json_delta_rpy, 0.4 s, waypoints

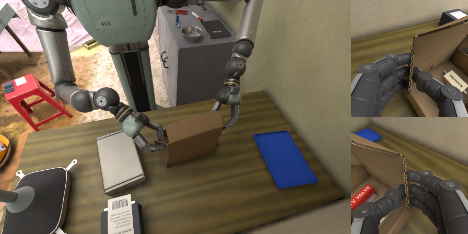R 585 55 169, 65 60 -47, 68 -73 1, 0, tips 0 -10 143, 23 4 144, 0 5 146, -23 7 145. L 559 302 167, 76 -45 -47, -52 -86 -1, 0, tips 0 8 144, 23 -6 145, 0 -7 147, -23 -8 146. Base. Camera 814 39 674, -54 16 -82, 25 97 2

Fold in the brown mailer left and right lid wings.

{"right": {"position": {"x": -7.7, "y": 18.3, "z": -0.3}, "rotation": {"roll": 1.3, "pitch": -1.0, "yaw": -13.8}, "thumb": {"thumb_x": 0.0, "thumb_y": 15.1, "thumb_z": -7.7}, "index": {"index_x": 0.0, "index_y": -11.9, "index_z": -5.8}, "middle": {"middle_x": 0.0, "middle_y": -12.0, "middle_z": -6.0}, "ring": {"ring_x": 0.0, "ring_y": -7.1, "ring_z": -2.5}}, "left": {"position": {"x": -4.0, "y": -19.5, "z": -1.6}, "rotation": {"roll": -1.0, "pitch": -1.0, "yaw": 13.4}, "thumb": {"thumb_x": 0.0, "thumb_y": -17.0, "thumb_z": -9.0}, "index": {"index_x": 0.0, "index_y": 9.6, "index_z": -3.8}, "middle": {"middle_x": 0.0, "middle_y": 15.3, "middle_z": -7.0}, "ring": {"ring_x": 0.0, "ring_y": 8.4, "ring_z": -3.7}}, "base": {"forward": 0.0, "left": 0.1, "turn_left": 0.0}}
